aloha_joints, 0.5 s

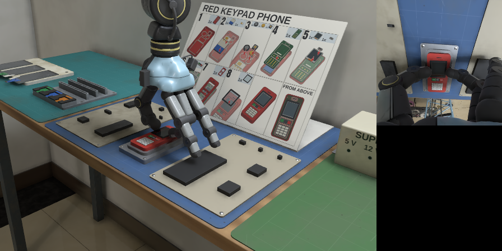R joints -3 51 -28 103 37 35 61, 686 -217 29, -1 0 -100, -31 -95 0, 30, tips 0 -29 158, 30 117 164, 0 25 160, -30 116 165. Torso joints 584. Camera -11 -569 398, 84 36 -41, 40 -92 3
[-0.049, 0.886, -0.484, 1.804, 0.643, 0.617, 1.066, 0.20, 0.000, -0.029, 0.158, 0.030, 0.117, 0.164, 0.000, 0.025, 0.160, -0.030, 0.116, 0.165, 0.584]

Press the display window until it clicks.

[-0.049, 0.886, -0.485, 1.803, 0.643, 0.618, 1.066, 0.25, 0.000, -0.032, 0.158, 0.030, 0.122, 0.159, 0.000, 0.028, 0.160, -0.030, 0.122, 0.159, 0.584]
